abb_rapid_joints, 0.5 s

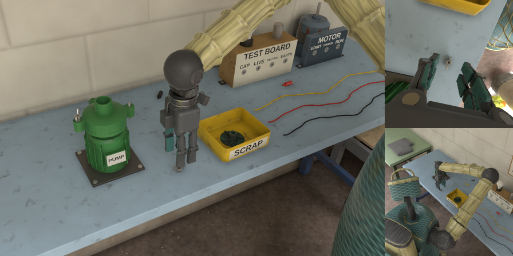R joints 122 16 70 110 -64 -71 18, 586 125 848, 0 1 -100, -92 39 0, 50. Torso joints 413. Camera 108 717 1519, 47 -63 -62, -78 -63 5
MoveAbsJ [122.0,15.9,69.8,110.5,-63.6,-70.7,17.8], vmax, fine, tool0;
g_MoveTo 49.7;
Set_torso [413.2];

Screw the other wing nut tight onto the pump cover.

MoveAbsJ [121.6,15.8,69.5,110.7,-64.1,-70.2,17.9], vmax, fine, tool0;
